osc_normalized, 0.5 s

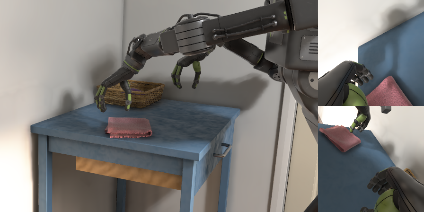R 330 -364 924, 0 1 -100, 97 24 0, 41, tips 15 19 124, 21 74 126, 4 75 125, -13 75 122, -27 77 109. L 565 -135 873, -8 0 -100, -100 0 8, 60, tips 15 -9 124, 21 -84 125, 4 -84 125, -12 -85 122, -28 -87 109. Base. Camera 380 1220 1174, 3 -98 -21, -100 -4 6

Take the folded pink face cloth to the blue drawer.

[0.000, 0.000, 0.000, 0.000, 0.000, 0.000, 0.16, 0.000, 0.000, 0.000, 0.000, 0.000, 0.000, 0.000, 0.000, 0.000, 0.000, 0.000, 0.000, 0.000, 0.000, 0.000, 0.011, 0.140, -0.271, -0.010, 0.018, 0.129, -0.25, 0.000, 0.000, 0.000, 0.000, 0.000, 0.000, 0.000, 0.000, 0.000, 0.000, 0.000, 0.000, 0.000, 0.000, 0.000, 0.000, 0.000, 0.000]
